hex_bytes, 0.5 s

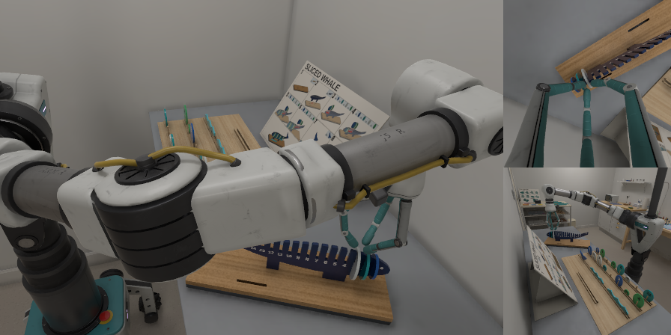R 229 440 384, -4 100 2, -35 -3 94, 11, tips 0 -10 198, 13 8 199, -9 5 199. Base. Camera 1429, 3 59 81, 100 -5 0

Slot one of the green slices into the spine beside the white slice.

7FE7F8760800800800E5B8008008007E77EE7FD800800800800800800
